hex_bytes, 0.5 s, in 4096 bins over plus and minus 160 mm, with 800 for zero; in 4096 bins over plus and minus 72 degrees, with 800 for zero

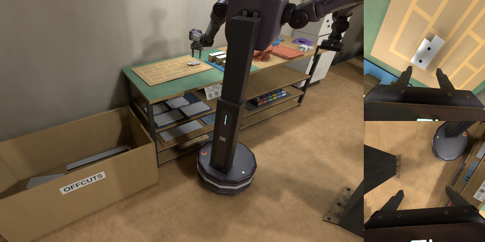R 905 497 1273, 0 100 0, -82 0 58, 110. L 138 714 1948, 0 100 0, -88 0 47, 63. Base. Camera 1635, 0 61 79, 100 0 0

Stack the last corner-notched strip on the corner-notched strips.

8008008008008008000009BE8018CC7F97FBAD76D6800800800
